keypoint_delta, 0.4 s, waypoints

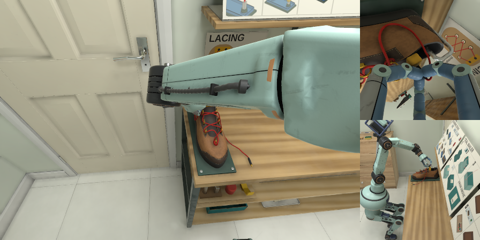R 86 346 436, 46 62 63, 24 -77 59, 0, tips 0 -3 130, 9 6 133, -9 4 133. Base. Head -5 46. Camera 1305, 0 72 70, 100 0 0

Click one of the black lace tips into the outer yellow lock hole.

R500504500499503497501497503t500508493i482489483m520490483 B501500500 E499500
